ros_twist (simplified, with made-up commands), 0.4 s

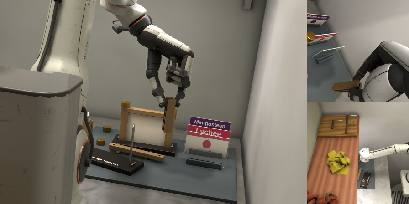R 574 -150 216, -30 -18 -94, 39 -92 5, 7, tips 21 45 176, 23 82 178, 9 64 90, -14 60 79, -31 60 72. Base. Camera -702 -247 563, 96 11 -27, 14 -98 12

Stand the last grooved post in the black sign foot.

twist: {linear: {x: -0.007, y: 0.084, z: 0.039}, angular: {x: 0.00, y: 0.00, z: -0.68}}
gripper: {position: 0.000}
thumb: {thumb_x: 0.000, thumb_y: 0.000, thumb_z: 0.000}
index: {index_x: 0.000, index_y: 0.000, index_z: 0.000}
middle: {middle_x: 0.000, middle_y: 0.000, middle_z: 0.000}
ring: {ring_x: 0.000, ring_y: 0.000, ring_z: 0.000}
little: {little_x: 0.000, little_y: 0.000, little_z: 0.000}
cmd_vel: {linear: {x: 0.000, y: 0.000}, angular: {z: 0.000}}
